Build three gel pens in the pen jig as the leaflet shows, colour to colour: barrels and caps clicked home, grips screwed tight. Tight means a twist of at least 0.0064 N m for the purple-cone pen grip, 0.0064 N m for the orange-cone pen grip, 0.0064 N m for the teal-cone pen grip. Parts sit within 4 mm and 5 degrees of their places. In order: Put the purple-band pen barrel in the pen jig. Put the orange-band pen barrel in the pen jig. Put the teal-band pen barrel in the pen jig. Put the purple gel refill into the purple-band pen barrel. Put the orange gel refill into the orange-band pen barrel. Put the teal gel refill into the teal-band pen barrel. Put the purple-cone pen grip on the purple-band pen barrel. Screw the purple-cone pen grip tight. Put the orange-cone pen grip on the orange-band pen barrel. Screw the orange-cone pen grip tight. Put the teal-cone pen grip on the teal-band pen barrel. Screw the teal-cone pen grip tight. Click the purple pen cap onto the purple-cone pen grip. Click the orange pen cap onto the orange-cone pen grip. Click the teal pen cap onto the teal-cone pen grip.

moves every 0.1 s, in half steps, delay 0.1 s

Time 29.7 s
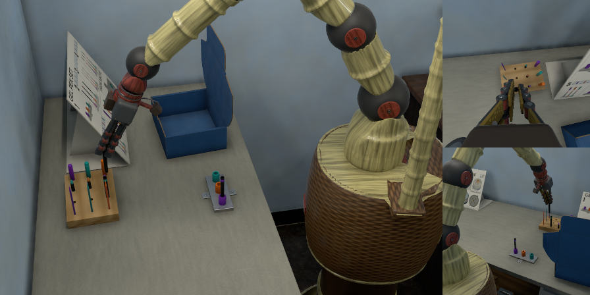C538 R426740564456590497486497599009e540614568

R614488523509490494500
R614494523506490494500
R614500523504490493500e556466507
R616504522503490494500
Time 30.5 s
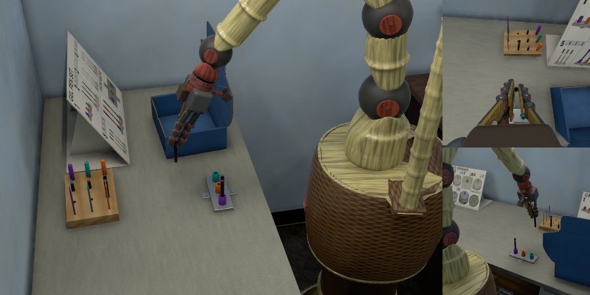C538 R473742573461592493472495596009e569601572

R610532516493490498500e544498511
R603542515494490500500
R580558511497492500500
R558564508500494500500
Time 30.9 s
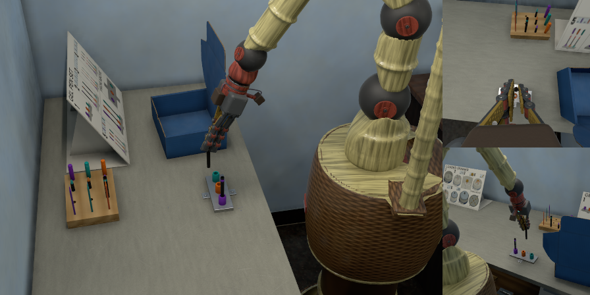C538 R493751576461591487466499594009e579603574

R531556503
R513540502500498500500e480526505
R504520501e480510505
Re490504504
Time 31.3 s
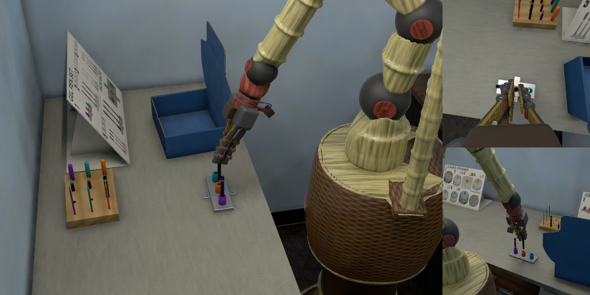C538 R497761576461591486464499593009e577609575

R501496501500500500500
hold
hold
hold
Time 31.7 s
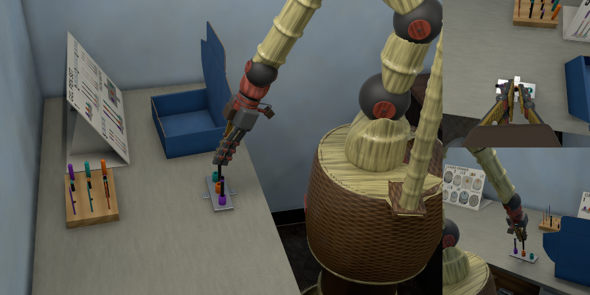C538 R497761576461591486464499593009e576609575

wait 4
R501500499
R501502499
R501504499
R501506499500500503500
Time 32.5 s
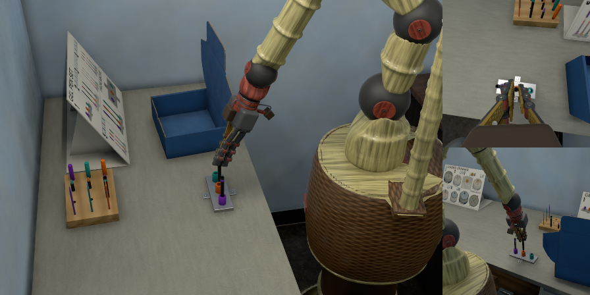C538 R496762576461591486464499593009e576609575

R503506500
R503506500
R501506501
R503510500
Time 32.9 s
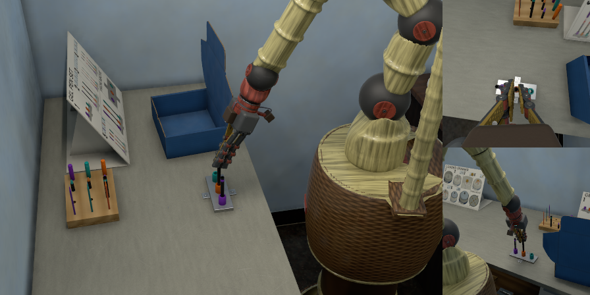C538 R497764576460591486464499593009e576612575

R501508501
R501508501
R501508501
R504508501
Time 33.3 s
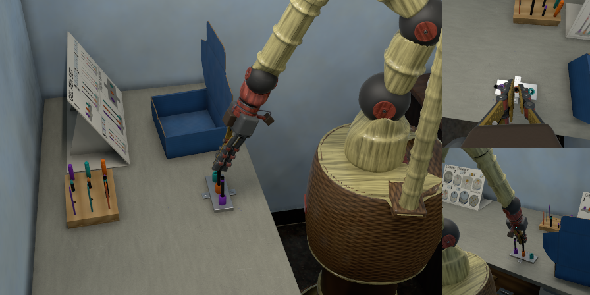C538 R496766576461591486464499593009e576614575

R501504501
hold
hold
R503510500
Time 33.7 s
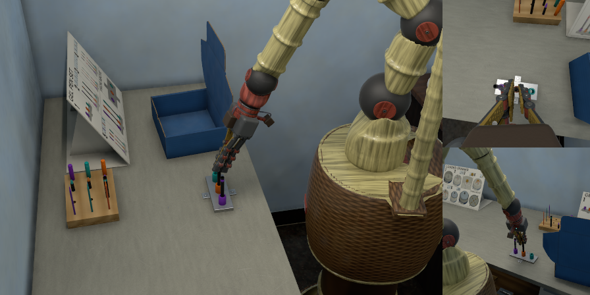C538 R496767576461591486464499593009e575614575

R503518500
R503524500
R501524501
R501530501
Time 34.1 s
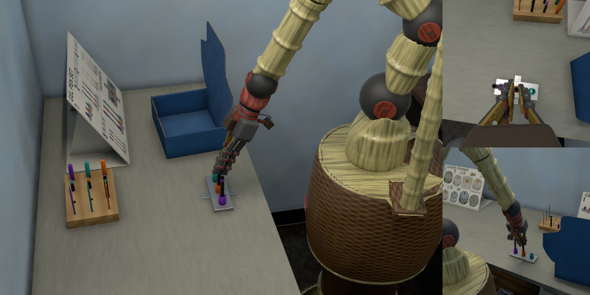C538 R496770576460591486464499593009e575617575

R501530501
R503522500
hold
hold
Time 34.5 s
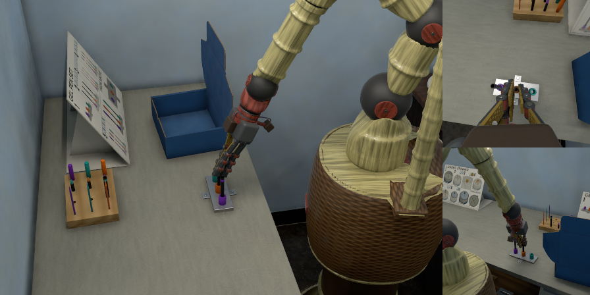C538 R496771576459590486464499593009e575619575

R503510500
R503500500
R503496500
R503494500
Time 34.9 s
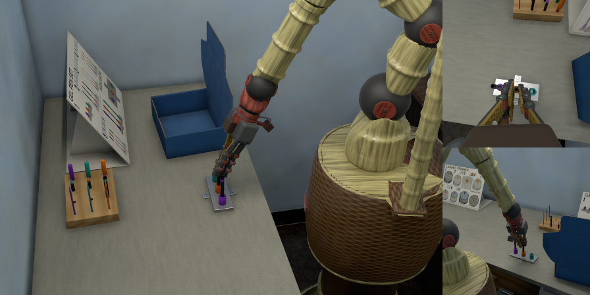C538 R496771576461591486464499593009e575618575

hold
hold
hold
R503496500500500500516
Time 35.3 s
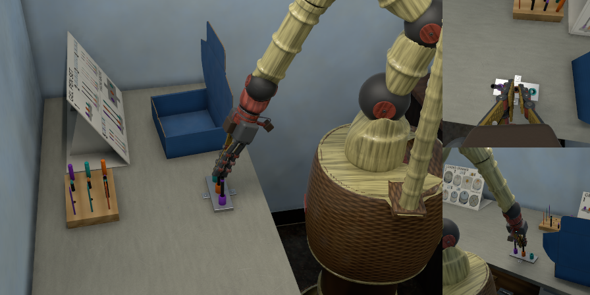C538 R496771576460591486464498593009e575618575

R503498500
hold
hold
hold
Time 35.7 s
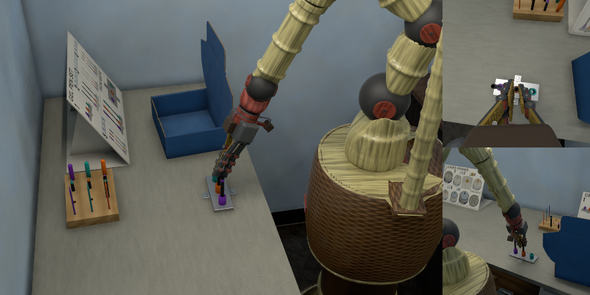C538 R496771576460591486464498593016e575618575

hold
R503498503
hold
hold
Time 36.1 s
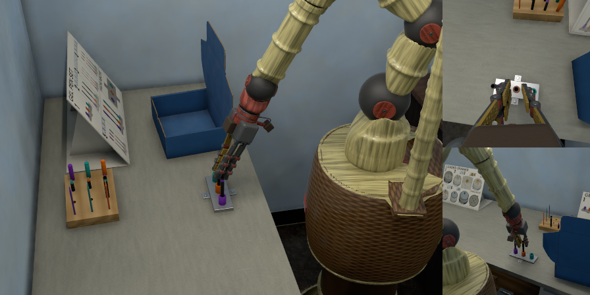C538 R496771576460591486464498593025e575618575

hold
R503480500
R503460500
R499438501
R494428503
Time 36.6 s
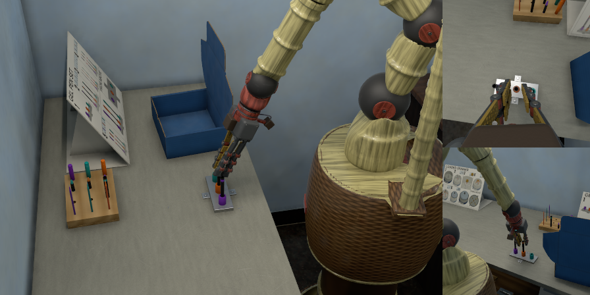C538 R497766576460591486464498593025e577612574

R476418504500502500500
R455418505501504499500
R431424503503506497500
R414436500506508497500
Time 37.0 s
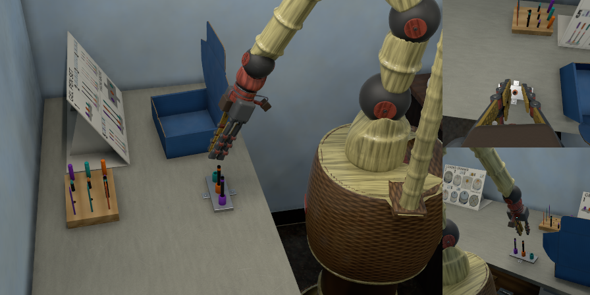C538 R490749576460591488466498594025e576601574

R403450494508508500500
R398460490510508502500
R396470487507508502500
R394478485503510503500
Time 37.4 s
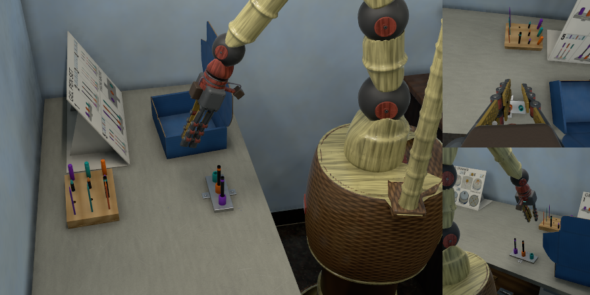C538 R470740574461592496471492595025e566601572

R393488487499512504500
R393492487494514506500
R394500485490516504500
R396506484489518503500
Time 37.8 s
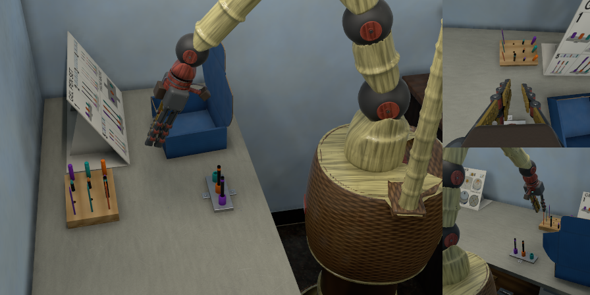C538 R447738571459591498480493598025e552607570

R397516485490520501500
R400526486494520500500
R415538487494516500500
R434546489496512501500
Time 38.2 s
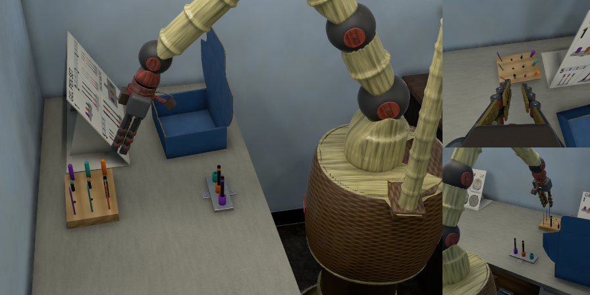C538 R425743566460592499493499600025e535617568

R463544497499508501500
R486534500
R500516500
R504504501
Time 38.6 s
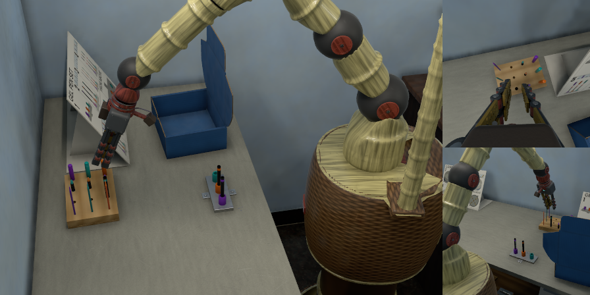C538 R418752565461592500498500600025e528623567

hold
hold
hold
hold
